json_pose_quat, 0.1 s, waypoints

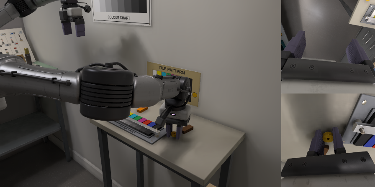R 469 -545 26, 0 0 -100, -34 94 0, 22. L 449 -11 331, 0 0 -100, 0 -100 0, 94. Base. Camera -92 -922 464, 67 63 -39, 68 -73 -3
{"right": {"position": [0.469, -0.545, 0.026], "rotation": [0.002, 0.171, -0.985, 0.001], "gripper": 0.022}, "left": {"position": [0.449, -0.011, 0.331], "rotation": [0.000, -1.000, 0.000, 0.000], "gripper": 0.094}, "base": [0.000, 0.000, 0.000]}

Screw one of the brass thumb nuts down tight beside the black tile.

{"right": {"position": [0.466, -0.540, 0.062], "rotation": [0.002, 0.314, -0.949, 0.002], "gripper": 0.012}, "base": [0.001, 0.000, 0.000]}
